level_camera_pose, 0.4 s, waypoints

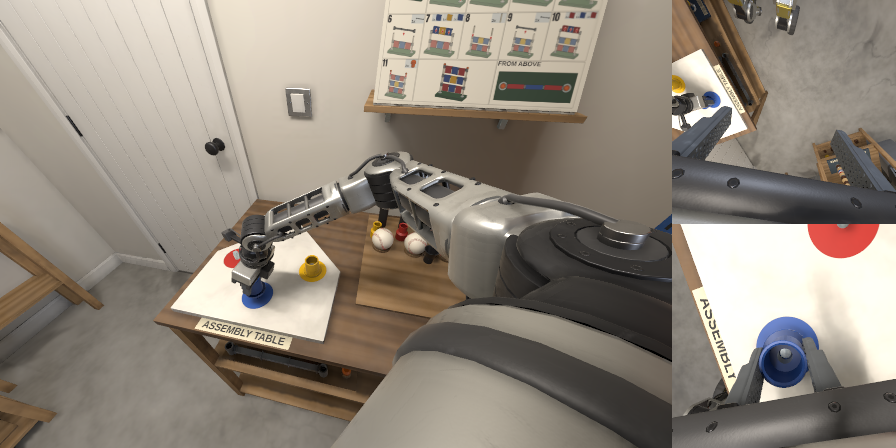R -225 512 361, -30 95 8, 30 1 95, 41. L -302 17 -22, 0 100 0, -73 0 -68, 110. Base. Head -43 40. Camera 587, 0 64 77, 100 0 0
R444628340470595508530501595041 L425504245500600500427500432110 B500500500 E500500

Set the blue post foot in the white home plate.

R444630340470595508530501595031
